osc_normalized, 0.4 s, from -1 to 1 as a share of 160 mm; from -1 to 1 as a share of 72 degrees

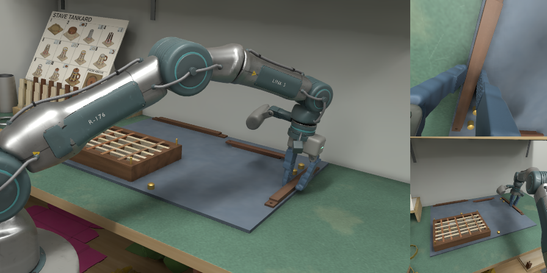R 686 -301 21, 0 12 -99, 0 99 12, 24. Base. Camera -371 -696 506, 80 51 -32, 55 -83 6

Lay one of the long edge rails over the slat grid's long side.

[-0.001, 0.002, 0.045, 0.000, 0.000, 0.000, 1.00, 0.000, 0.000, 0.000]
